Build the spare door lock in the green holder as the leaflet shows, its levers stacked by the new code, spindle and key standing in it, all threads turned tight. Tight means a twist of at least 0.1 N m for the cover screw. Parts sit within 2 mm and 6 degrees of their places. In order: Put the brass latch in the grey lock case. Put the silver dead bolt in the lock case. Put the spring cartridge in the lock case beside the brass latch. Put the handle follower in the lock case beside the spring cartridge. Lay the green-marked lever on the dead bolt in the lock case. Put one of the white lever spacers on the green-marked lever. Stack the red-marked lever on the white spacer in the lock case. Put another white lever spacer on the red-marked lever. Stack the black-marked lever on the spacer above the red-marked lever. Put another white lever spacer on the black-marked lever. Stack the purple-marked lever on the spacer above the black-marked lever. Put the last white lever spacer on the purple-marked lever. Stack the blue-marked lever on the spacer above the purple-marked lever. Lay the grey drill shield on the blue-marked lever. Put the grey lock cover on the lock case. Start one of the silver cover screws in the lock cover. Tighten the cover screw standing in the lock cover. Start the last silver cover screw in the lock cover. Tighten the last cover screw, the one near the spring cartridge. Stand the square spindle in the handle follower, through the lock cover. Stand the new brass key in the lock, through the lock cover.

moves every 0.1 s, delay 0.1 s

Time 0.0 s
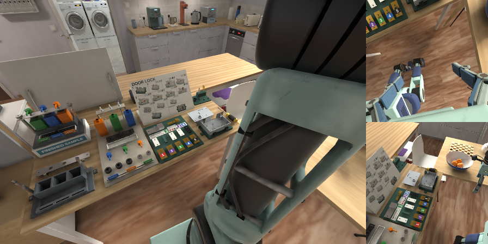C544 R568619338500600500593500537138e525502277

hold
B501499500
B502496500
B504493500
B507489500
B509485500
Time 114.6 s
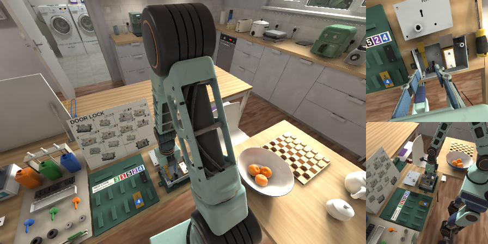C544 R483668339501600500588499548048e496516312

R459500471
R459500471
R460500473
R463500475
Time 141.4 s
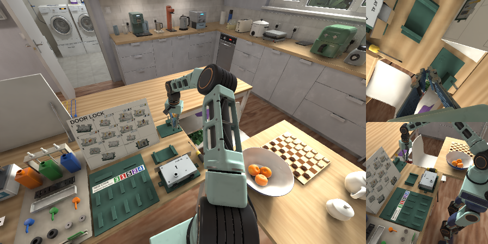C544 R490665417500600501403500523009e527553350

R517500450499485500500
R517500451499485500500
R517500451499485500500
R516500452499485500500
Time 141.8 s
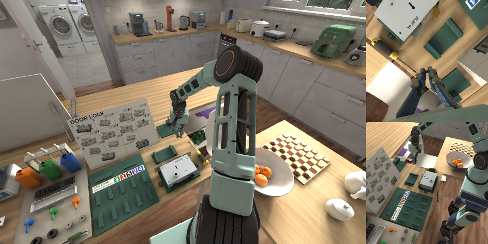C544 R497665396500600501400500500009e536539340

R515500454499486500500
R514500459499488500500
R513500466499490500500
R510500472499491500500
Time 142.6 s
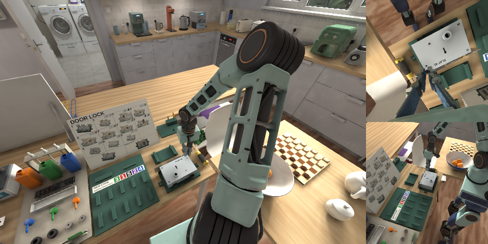C544 R507666366499600500405499470009e543526327

hold
hold
R500502500500500499500
R500503500501500498500
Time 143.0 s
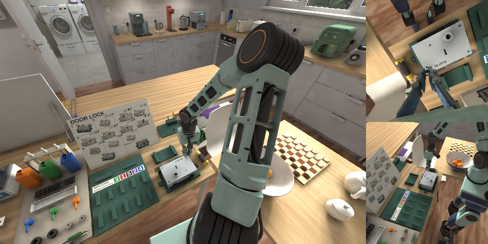C544 R507667366500600500405500470009e543526327

R500506500
R501508500
R501510500
R500509500
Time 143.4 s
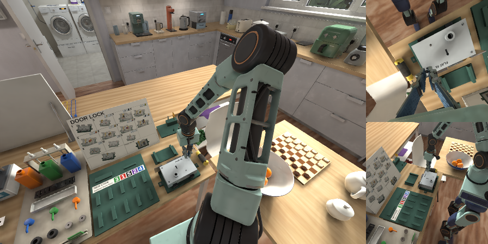C544 R508670366501600501405501469009e540527329

R500507500
R500505500
hold
hold
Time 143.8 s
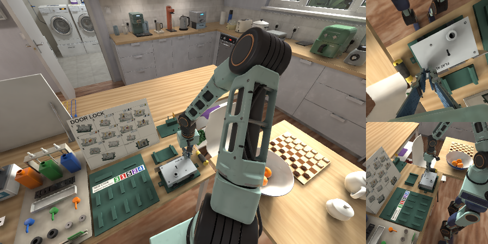C544 R508672366501600501405502469009e540529331

R500496500
R500490500
R500488500
R500491499
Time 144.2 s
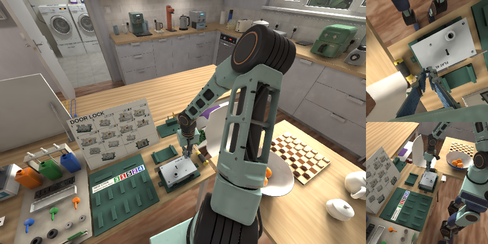C544 R508669366501600501405501469009e540527329

hold
hold
R500500501
hold
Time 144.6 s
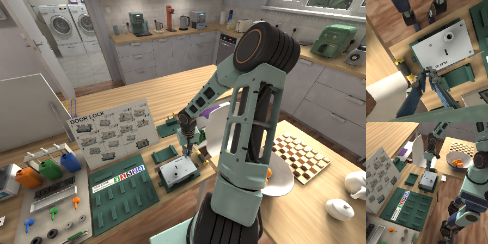C544 R508668365501600501405501470009e541526327

R500501500
R500506500
R500511500
R500512500
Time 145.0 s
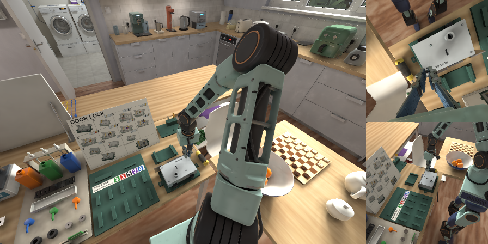C544 R508669366501600501405501469009e541527328

R500509500
hold
R499502500
hold
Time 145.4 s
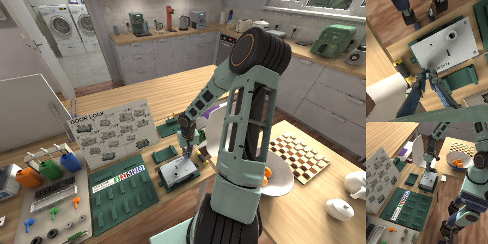C544 R508672366501600501405502470009e540529331

hold
R500496501
R500490501
R500488500
R500491499
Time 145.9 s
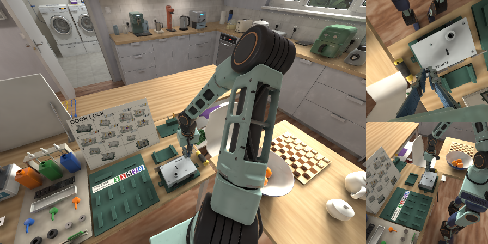C544 R508669366501600501405501469009e540528329

R500495500
hold
hold
hold
R500504500
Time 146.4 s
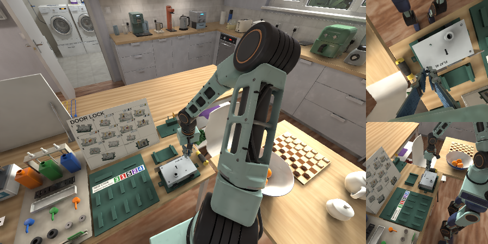C544 R508667366501600501405501470009e541526327

R500508500
R499510500
R499510500
R500508500
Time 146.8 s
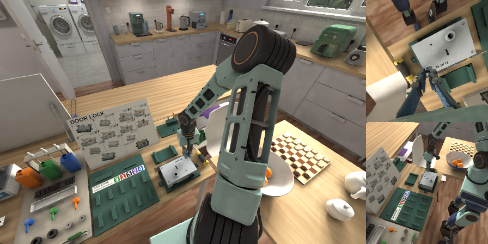C544 R508670366501600501405501469009e540528329

R500504500
R500502500
hold
hold
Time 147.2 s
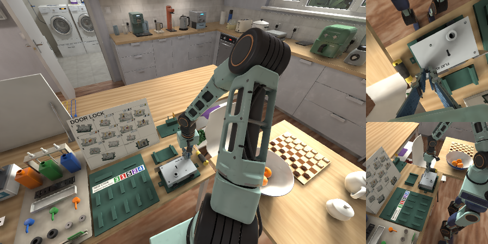C544 R508673365501600501405501469009e540529331

R500500500499523500500
R500500500499546500500
R500500500500555500500
R501500500501555500500
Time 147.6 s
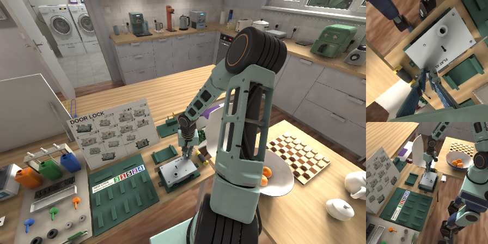C544 R508673365501600500400501502009e536528331

R501500500500554500500
R501499500500555499500
R500499500500554499500
R501500500500555499500
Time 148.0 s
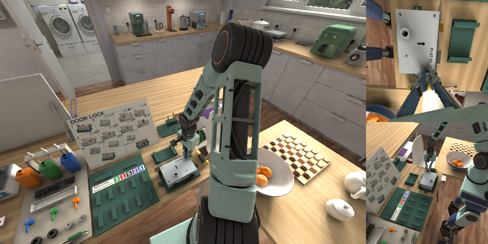C544 R508673365501600501434500575009e527526330

R501500500500554499500
R501500500500554500500
R501500499500554500500
R500500499500555499500
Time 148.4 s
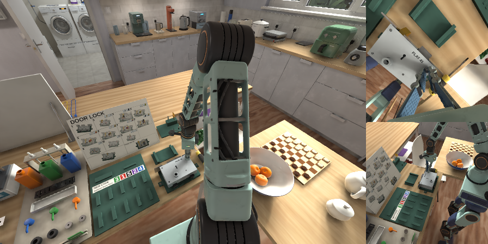C544 R508673365501600501511499599009e519524329

R500500499500555499500
R500500499500555500500
R500500499500555500500
R500500499500555499500
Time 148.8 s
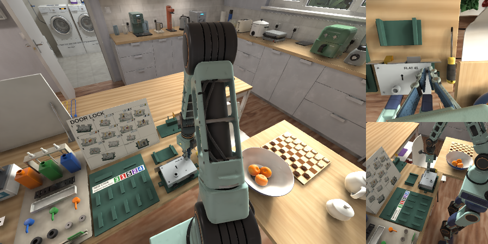C544 R507673365501600501580499559009e511524327

R500500499500554499500
R500501500500554500500
R500501500500556500500
R500501500500555499500
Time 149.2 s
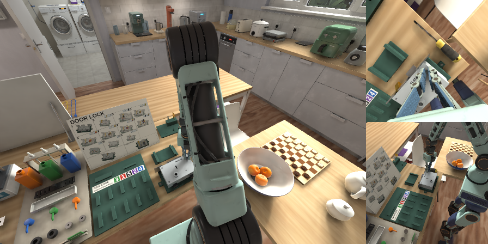C544 R507673365501600500598499481009e503525326

R500501500500555499500
R500501500501554499500
R500501500501554499500
R500501500501555499500
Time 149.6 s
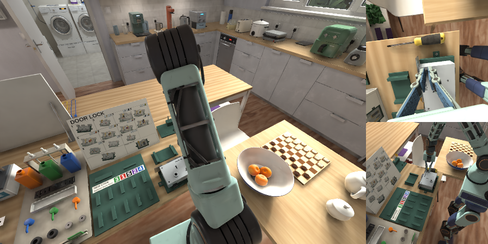C544 R507673366501600500552500415009e494526325

R501501500501555500500
R501501500501554500500
R501501500500554499500
R501501500500554499500
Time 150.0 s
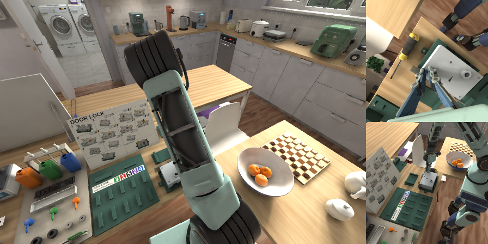C544 R507673366500600501471501404009e485529323

R501501500501556499500
R501501500501555499500
R501501500500554499500
R501501500500551499500
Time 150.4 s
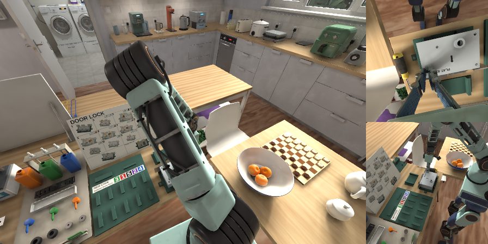C544 R507673366500600500410500456009e476534321

R501501500500532499500
R501501500500512499510
R501501500500502499506
hold
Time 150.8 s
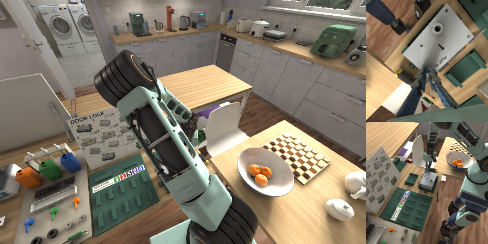C544 R507673366500600500400500504011e471537320

hold
R500502500500499500500
hold
hold
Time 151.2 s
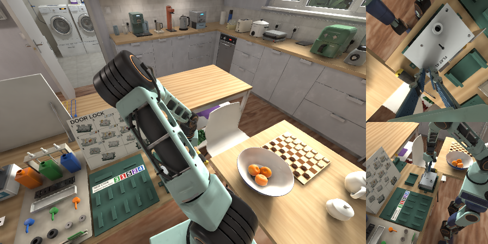C544 R507672366501600500400501504015e471537320

hold
R499501500500476500500
R499501500500453500500
R499501500499445500500
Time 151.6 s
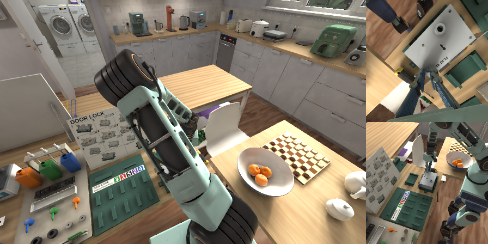C544 R507672366501600501400501491015e473536320

R500500499499445500500
R499500499499445500500
R500499499500445501500
R500499499500445501500
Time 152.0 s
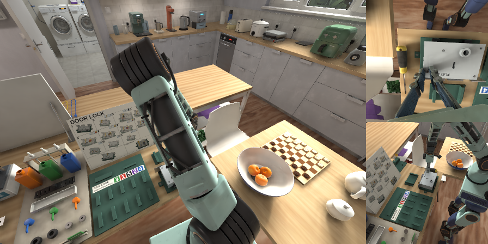C544 R507672366501600500439501420015e481531322

R500499500500445501500
R499499500500446500500
R499498500500445500500
R500499500500444500500
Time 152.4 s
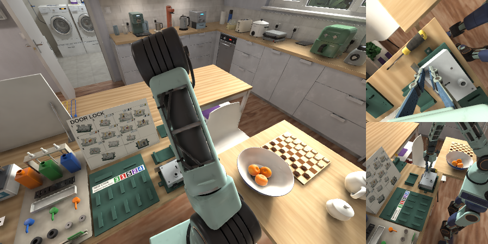C544 R507672365501600501517500401015e491527323

R501500500500444500500
R500500500499445500500
R500500500499446500500
R500500500500446501500
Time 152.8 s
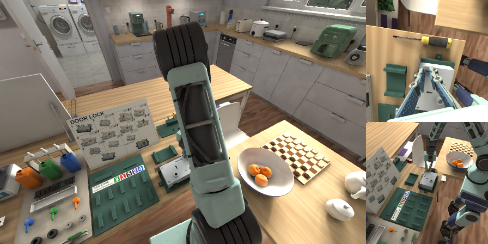C544 R507672365501600501585500447015e500525325

R501500500500445501500
R501500500500445500500
R500500500500445500500
R500500500500446500500
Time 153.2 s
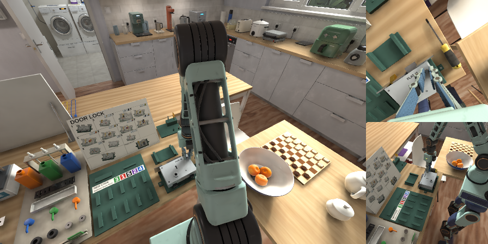C544 R507672365501600501596499527015e508524326

R500500500500446500500
R500500500500446500500e514501502
R500500500500445500500
R500500500500446500500
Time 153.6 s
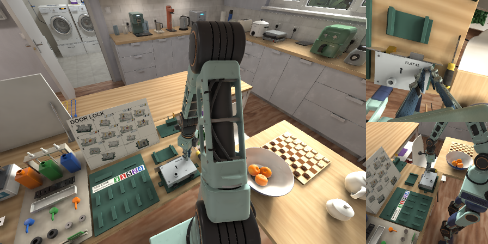C544 R507672365500600501545499589015e516524328

R501500500500445500500
R501500501500446500500
R500500500500446500500
R499500500500445500500
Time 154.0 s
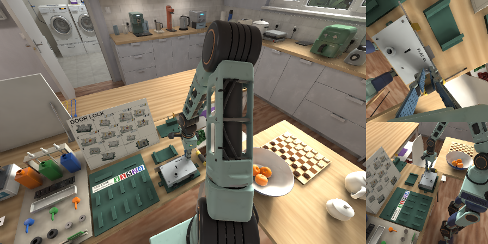C544 R508672365501600501465500594015e524524329

R500500500500445500500
R500500501500445500500
R500500500500445500500
R499500500500446500500
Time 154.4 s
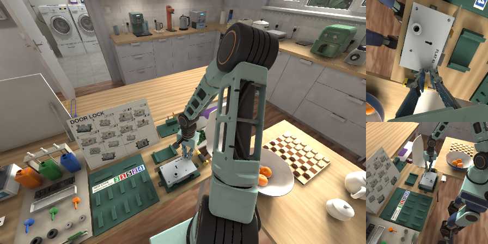C544 R508672366501600500407501537015e533527330

R500500500500449500500
R500501500500468500500
R500502500500490500500
hold
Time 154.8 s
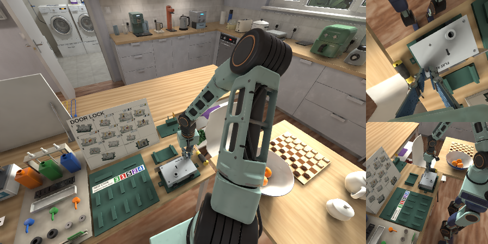C544 R508672366501600500404501470015e540530331

hold
hold
R500500500500500500484
hold
hold
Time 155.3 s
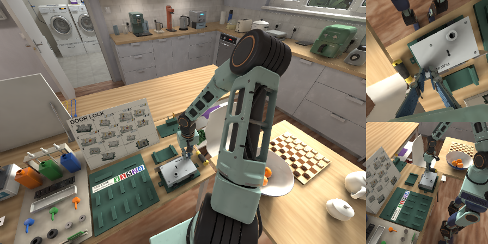C544 R508673365501600500405501469015e541530331

hold
hold
hold
R500500500500513500500
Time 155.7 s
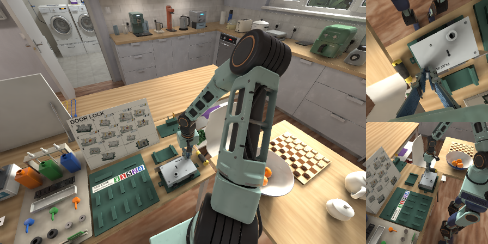C544 R508673365501600500405501469009e541530331

R501500500500534500500
R501500500500550500500
R501500500500554500500
R500501500500555500500
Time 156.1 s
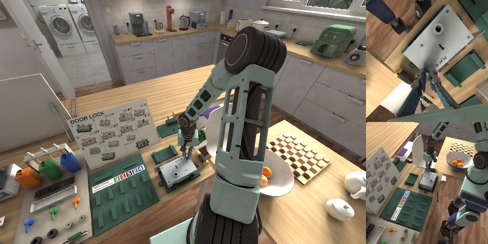C544 R508673366501600500401501512009e536528331

R500501500500556500500
R500501500500555500500
R500501499500555500500
R500501499500555499500
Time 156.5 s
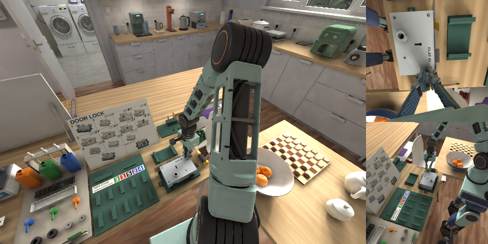C544 R508673366500600501442500582009e527525330

R500501499499555500500
R500501499499555500500
R500501499500555500500
R500501499500554500500
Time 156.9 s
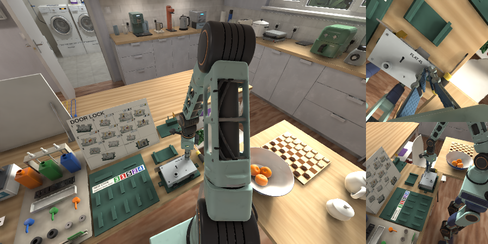C544 R507672365500600501522499598009e519524328

R500501499499554500500
R500501500499555500500
R500501500500555500500
R500501500500555500500
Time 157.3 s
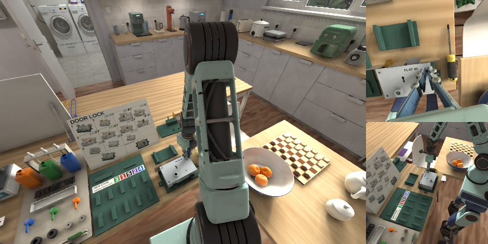C544 R507672365500600501586500551009e511524327

R500501500500555500500
R500501500500555500500
R500501500500556500500
R500501500500555500500
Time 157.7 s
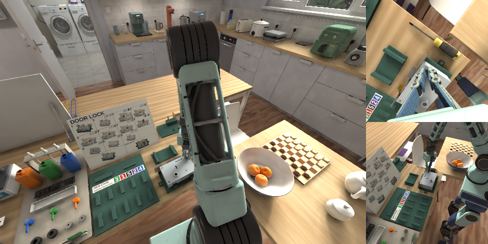C544 R507672365500600501596500471009e503524326

R500501500500555500500
R500500500500556500500
R500500500500555500500e474507496
R500500500500555500500
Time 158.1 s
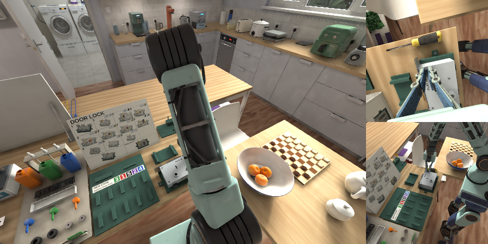C544 R507672365500600501542501409009e495526324

R500500500500554500500
R500500500500555500500
R500500500500555500500
R500500500500555500500
